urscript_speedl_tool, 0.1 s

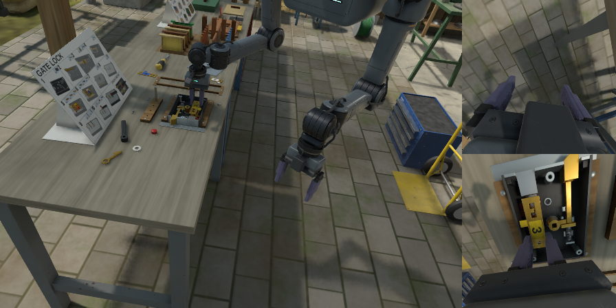R -76 710 1172, 0 100 0, -99 0 12, 28. L 246 653 653, -12 98 -13, -74 0 67, 94. Base. Camera 761, 6 64 76, 100 -10 0

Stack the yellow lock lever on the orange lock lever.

speedl(in_tool([0.000, 0.000, 0.000, 0.00, 0.00, 0.00]), a=5) # right
rq_move(255) # right
speedl(in_tool([0.000, 0.000, 0.000, 0.00, 0.00, 0.00]), a=5) # left
rq_move(0) # left
set_base([0.000, 0.000, 0.00])
